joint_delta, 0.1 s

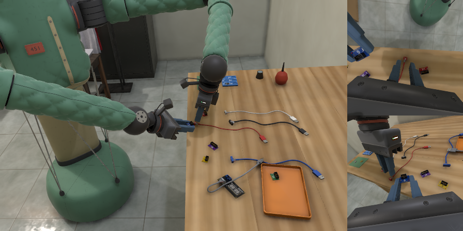R joints 107 9 -127 97 -127 -7 49, 743 282 69, 8 86 -50, 99 -10 -2, 24. L joints 98 63 -108 108 106 -80 -95, 693 363 45, -19 -18 -96, -70 72 0, 23. Torso joints 572. Camera 1389 -138 711, -69 39 -61, 54 83 -8

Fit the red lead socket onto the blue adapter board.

R500500500501500501500476 L493499499499494506501500
